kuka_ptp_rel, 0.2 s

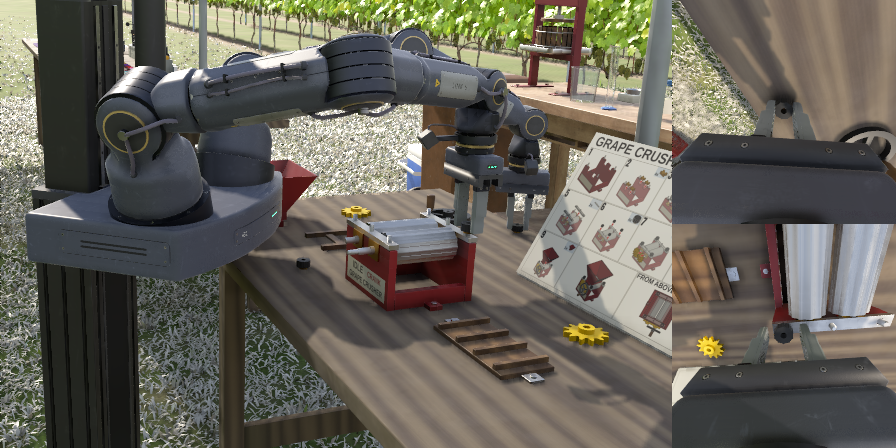R joints -3 76 55 69 -72 82 -154, 523 69 136, 0 -1 -100, -63 78 -1, 42. L joints 31 68 -5 38 -13 64 -109, 580 526 20, 0 0 -100, -99 -15 0, 23. Torso joints 590. Base. Camera 678 -1339 519, -25 93 -27, 96 27 4

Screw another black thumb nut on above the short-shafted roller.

R: PTP_REL {A1 -0.45, A2 -1.21, A3 0.41, A4 -0.79, A5 1.08, A6 1.28, A7 -0.26}
L: PTP_REL {A1 -0.71, A2 -2.20, A3 -0.28, A4 1.77, A5 0.00, A6 0.42, A7 1.33}
L: GRIP(0.0)
